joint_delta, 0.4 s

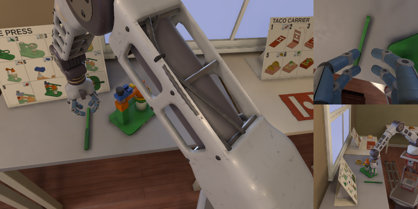R joints 26 54 85 0 41 105, 743 -281 965, 0 0 -100, -66 -75 0, 20, tips 18 -18 146, 18 18 146, -18 18 147, -18 -18 146. Torso joints 577. Base. Camera 351 78 1565, 18 -62 -76, -93 -35 6

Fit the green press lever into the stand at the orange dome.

R487573460493465685501t500500500i500500500m500500500r500500500 B500500500
